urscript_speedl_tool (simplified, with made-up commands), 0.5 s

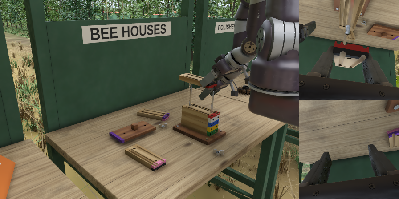R 281 401 1167, -44 77 46, -73 0 -68, 76. L 232 273 957, -49 71 51, -72 -1 -69, 57. Base. Camera 514, 0 34 94, 100 0 0

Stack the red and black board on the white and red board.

right: speedl(in_tool([0.000, -0.001, 0.001, 0.00, 0.00, 0.00]), a=5)
right: rq_move(48)
left: speedl(in_tool([0.028, -0.017, -0.015, 0.03, 0.05, 0.01]), a=5)
left: rq_move(127)
set_base([0.000, 0.000, 0.000])
